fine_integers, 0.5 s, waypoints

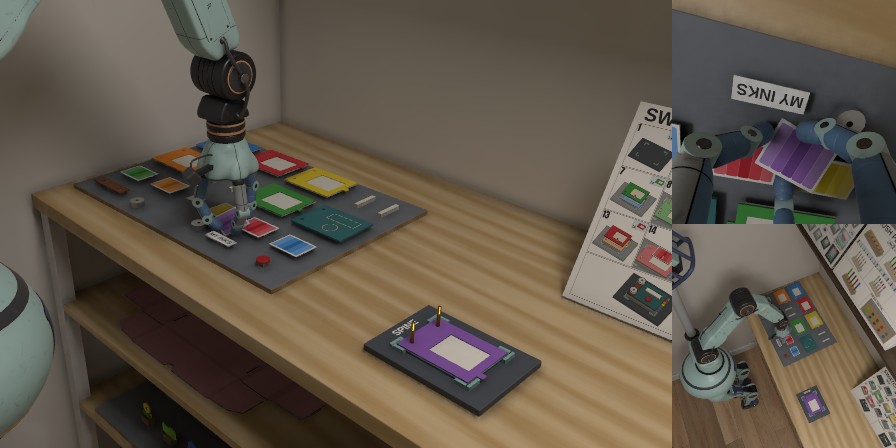R 412 20 26, 0 0 -100, 25 97 0, 39, tips 0 -19 147, 18 10 146, -37 21 147. Base. Camera -264 -878 580, 64 62 -44, 70 -71 2
41152,1997,2558,3887,31145,-46,3866,0,-1868,14675,1787,1019,14632,-3696,2145,14662,0,0,0

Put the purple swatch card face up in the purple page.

41151,1996,2556,3887,31146,-46,5569,0,-2468,14676,2787,1619,14632,-4396,2545,14662,3,-1,0
